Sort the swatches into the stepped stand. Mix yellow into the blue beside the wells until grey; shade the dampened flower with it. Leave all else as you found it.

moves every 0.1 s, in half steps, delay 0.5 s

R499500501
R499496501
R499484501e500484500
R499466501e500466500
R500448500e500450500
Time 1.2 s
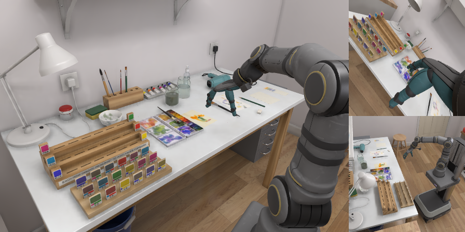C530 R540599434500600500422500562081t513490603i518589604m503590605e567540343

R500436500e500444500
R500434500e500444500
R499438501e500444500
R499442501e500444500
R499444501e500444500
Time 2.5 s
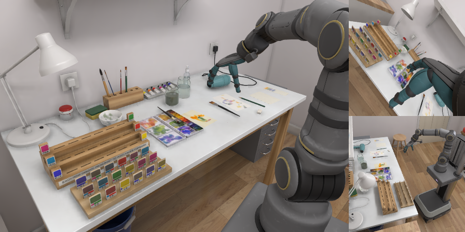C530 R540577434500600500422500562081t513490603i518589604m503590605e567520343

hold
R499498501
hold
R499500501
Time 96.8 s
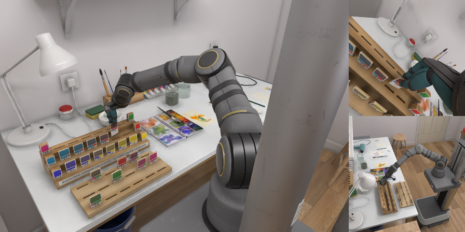C530 R442629458501600500434501575000t512531605i518542605m504546605e526555405

R505512494503524497500e483496495
R504512496501516499500
R503512500
R501514499
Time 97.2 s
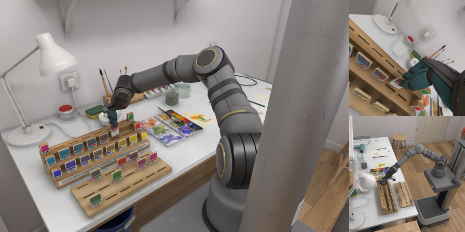C530 R443630457501600500440501580000t513531605i518542605m504545605e525554404

R500514500
R500516500
R500500500
R501496501
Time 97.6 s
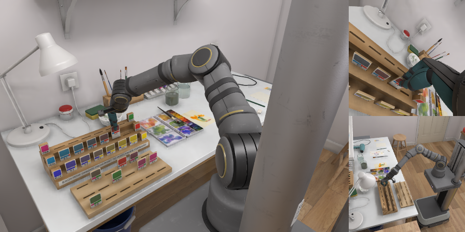C530 R444632457502600501450500587000t513531605i518542605m504545605e522552403

hold
hold
hold
hold
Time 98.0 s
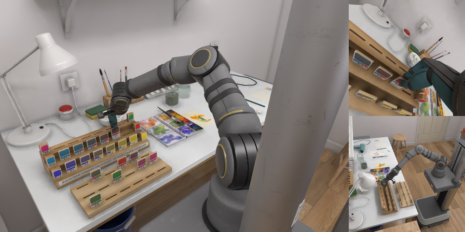C530 R444634456502600501451500587000t513531605i518542605m504545605e522553403

R500496500
R497490503
R495482506
R495476509
R495476509
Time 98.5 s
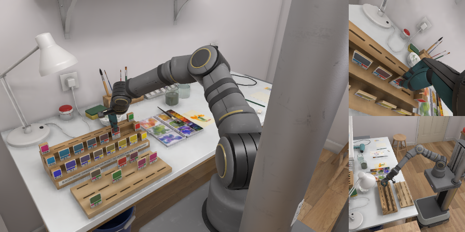C530 R444633456502600501451500587000t513531605i518542605m504545605e522553403

hold
R497490503
hold
R500498500
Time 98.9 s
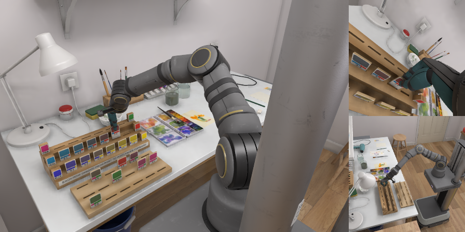C530 R443632457502600501451500587000t513532605i518543606m504545605e522553403

hold
hold
hold
R501500499500498500500
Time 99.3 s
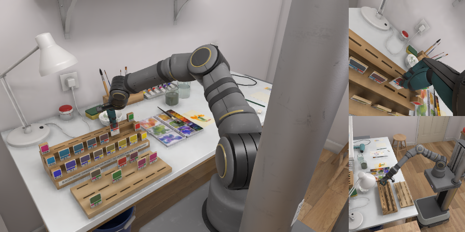C530 R443629458502600501451500587000t513532605i518543606m504545605e521552403

R504504496499494501500
R505508494500490503500
R507510493500488503500t503514495m500496498
R507510493500486503500
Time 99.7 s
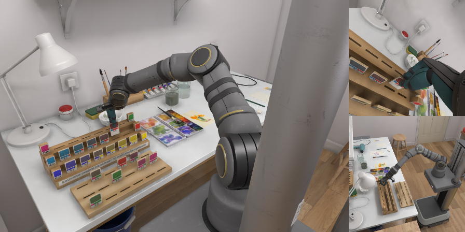C530 R443629458502600501451500587000t513532605i518543606m504545605e521552403

R505510494500490503500
R504512496
R503514500
R501516501
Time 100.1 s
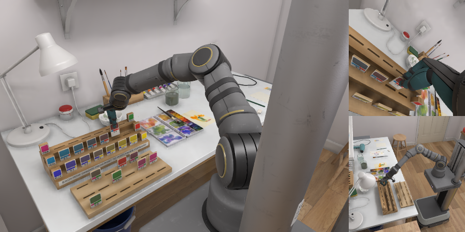C530 R443630457501600501448500585000t513532605i518543606m504545605e522552403

R501516501
R500514500
R500514500
R500510500
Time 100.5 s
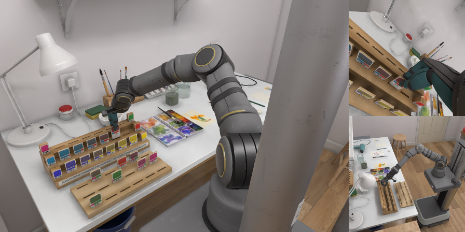C530 R444632456500600501443499582000t513532605i518543606m504545604e524552403

hold
hold
hold
Rt502511496i500496498
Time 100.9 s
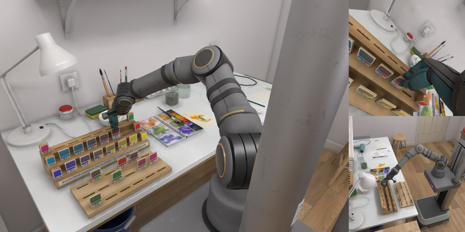C530 R444635456500600501443499582000t513532605i518543606m504545604e524553403

R500502500t501504499i500499500m500499500
Rt500499500i500501500m500501500
R500502500t500499500
Rt500499500i500502501m500502500
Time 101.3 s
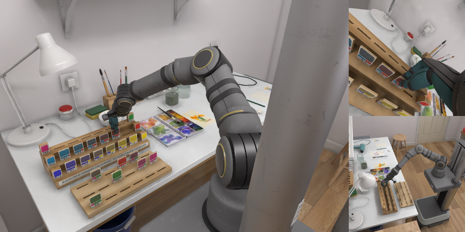C530 R444636456500600501443499582000t513532605i518543606m504545604e523554404

R501498501t501499500i500504501m500503500
R501494501t501496499i500508500m500506500
R501484501t500492499i499513499m500510500
R500460500t500494499i500511499m500507500e514488497
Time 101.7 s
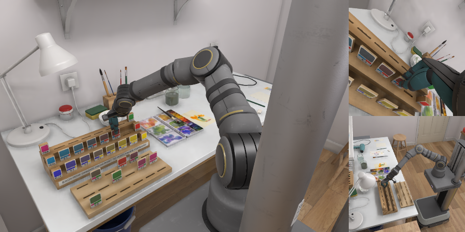C530 R444636456500600501443499582002t513530605i518543606m504546605e523554404

R501438496t500497500i500506500
R510434474499498501500m500501501
R519446447500494500500
R529484421499492499500
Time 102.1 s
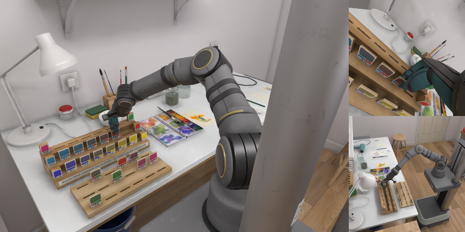C530 R444636456500600501443499582009t513527605i518548606m504550605e523554404

R533520408499490499500
R537548401499490499500e520466481
R537556401497490500500
R534556404497490500500
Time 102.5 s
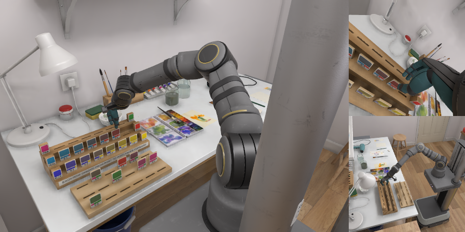C530 R445627454499600501443499582021t513523604i518556606m503556605e526550402

R530550414497490500500
R524538432
R516526455499494499500
R509514476
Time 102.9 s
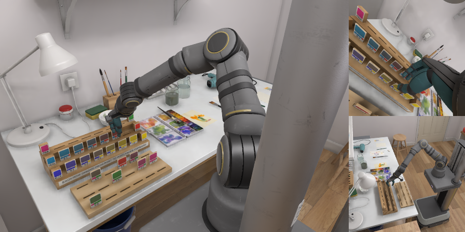C530 R450630440500600501439499579021t513523604i518556606m503556606e530541398

hold
R501502496
hold
hold
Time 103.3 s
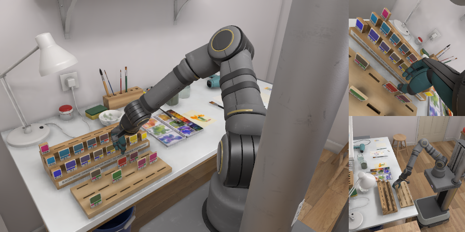C530 R455637426499600500435500576021t513523604i518556606m503556606e533540397

hold
hold
R500516503t500505500i500493500m500494500
R500532503500502500500
R500540503t500505500i500493499m500494499
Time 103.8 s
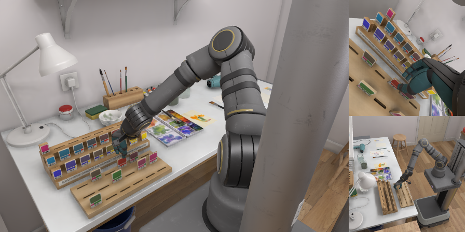C530 R455639424500600500434500575021t513523604i518556606m503556606e533540397

R500534503t500505500i500492499m500494499
R501522501m500495500
Rt499504500i500495500m500495500
R500504500t499505500i500496500m500495500
Rt500502499i500498499m500500499
Rt501506498i499496498m500500499
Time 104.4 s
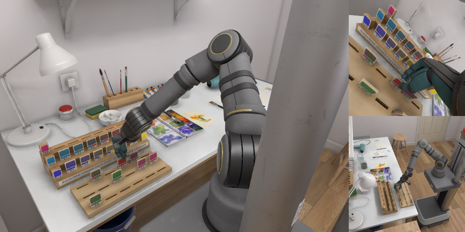C530 R455642424500600500434500576010t513527605i518550606m503550605e533543399

R500498500t502510496i499493496m500498498
R500484500t502512496i500495497
R500464500i500495497
R501436501i500496497
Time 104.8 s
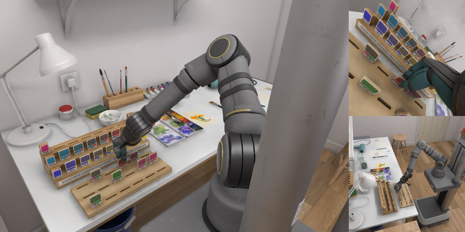C530 R455645424500600500435500576002t513531605i518545606m503545605e532545401

R500412506
R500400527i499495497
R495400553e512454460
R492420585t501509497i499493497e515490489
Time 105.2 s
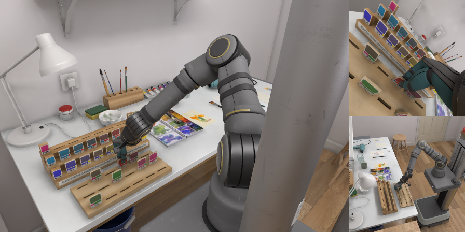C530 R455645424500600500435500576000t513531605i517542605m503544604e532545401

R489440609e514524521
R490458626e512548541
R490466632e505562548
R490474635e497572551
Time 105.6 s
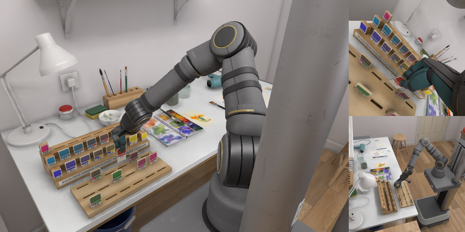C530 R455633425500600500435500576000t513532604i518544605m503545604e534536394

R491486628e485578549
R495522601
R497558568
R499568534
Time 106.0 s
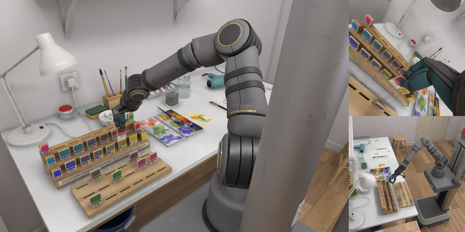C530 R454621441500600500435500576000t513532604i517544605m503545604e536537395

R498558514
R502534504
R500516500
hold
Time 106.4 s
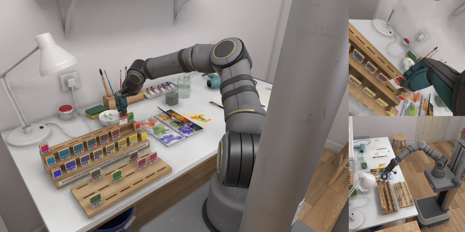C530 R452619462500600499435501576000t513532604i517544605m503545604e534549403

hold
hold
hold
hold
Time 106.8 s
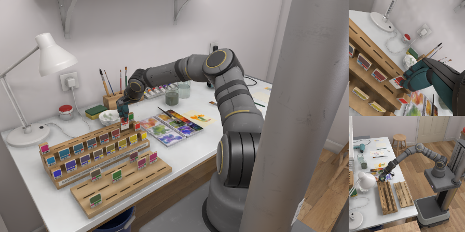C530 R452628466500600499435501576000t513532604i517544605m503545604e531555405

R501502499501500499500
R503506497503500497500
R505508494504498496500
R507510493504498496500
R507510493504498496500
R507512493504498496500
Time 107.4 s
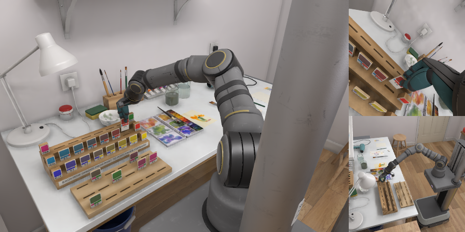C530 R452629466500600500435500576000t513532604i517544605m503545604e531555405

R504512496
R503514497
R501514499t501508497m500497498
R500514500
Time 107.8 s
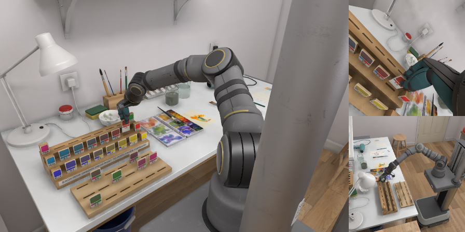C530 R453630465502600502434500575000t513532604i517544605m503545604e531554405

R500514500
R500514500
R500514500
hold
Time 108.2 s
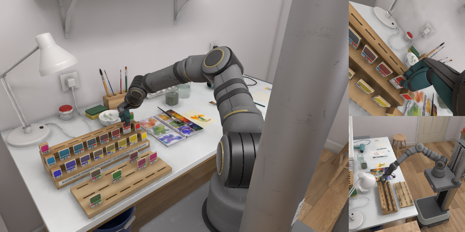C530 R453633465504600503434500575000t513532604i517544605m503545604e530554405

hold
hold
hold
R500500500t501506498i500495498m501498499
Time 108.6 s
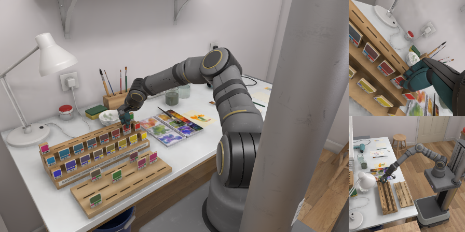C530 R453635464504600503434500575000t513532604i517544605m503544604e530554405

R500502500t500501500i500499500m500499500
Rt500499500i500501500m500501500
R501502501t500499500i500501500m499502500
Rt500498500i500502500m500502500
R501498501t500498500i500503500m500503500
R500494500t500493500i500509500m500507500
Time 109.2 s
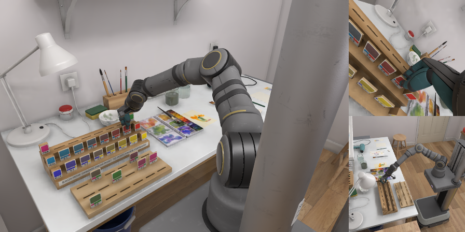C530 R453636465504600503434500575000t513532604i517544605m503545604e529555405

R500482500t500494500m500508501e507496498
R501454499e514482494
R505428494i500503500e521466486
R527430471e539444476
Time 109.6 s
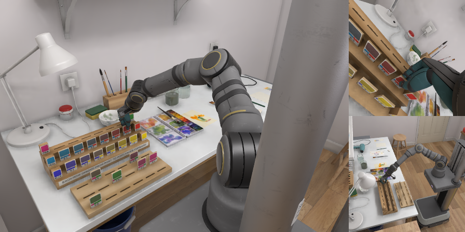C530 R453636465504600503433500575004t513530604i518546605m503546604e529555405

R550452443499502501500e552430464
R571492419m501501500e557424455
R582524407497502503500e549428450
R588546401496500504500e540438450
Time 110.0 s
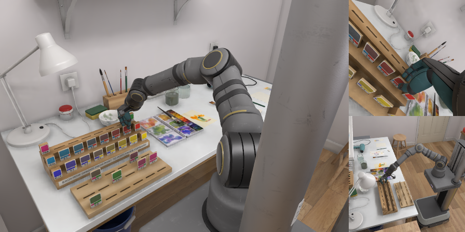C530 R453634465504600503434500575018t513524604i518554605m503554605e530554405

R589556397494500503500e543454458
R586556400494500503500e558478472
R578552406494500503500
R561540428
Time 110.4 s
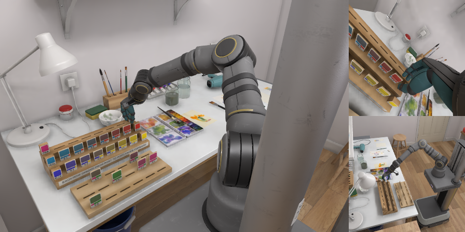C530 R460625458503600504434499575019t513523604i518556605m503555605e537544400

R542528449
R523516472497500500500
hold
R504502496
